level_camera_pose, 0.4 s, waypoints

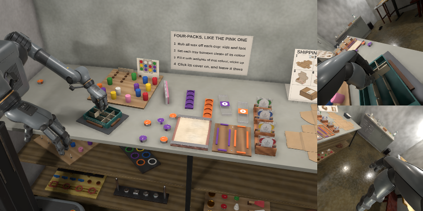R -324 566 634, 0 100 0, 98 0 -19, 96, tips 17 -13 122, 29 106 123, 6 107 125, -18 107 121. L -349 1007 1389, 10 99 -5, -85 11 51, 0, tips 17 -39 123, 24 -53 125, 6 -53 124, -14 -42 56. Base. Camera 1883, -2 58 81, 100 3 0
R419641409500600500598500481096t500500500i500500500m500500500r500500500 L413752597510599495415511551000t500500500i500500500m500500500r500500500 B500500500

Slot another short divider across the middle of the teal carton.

L413754597507600495416509554000t502482493i499510496m500508496r500500501
